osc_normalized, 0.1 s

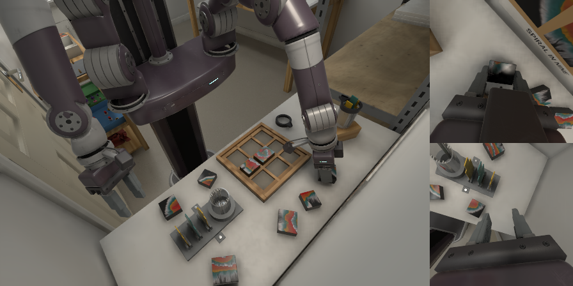R 337 -342 174, 39 -7 -92, 51 -81 28, 46. L 567 146 29, 28 17 -95, 53 -85 0, 55. Base. Camera 652 -283 611, -54 34 -77, 64 76 -12

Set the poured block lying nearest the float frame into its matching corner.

[0.000, 0.000, 0.000, 0.000, 0.000, 0.000, 0.02, -0.012, -0.005, 0.075, 0.001, 0.004, -0.027, 0.02, 0.000, 0.000, 0.000]
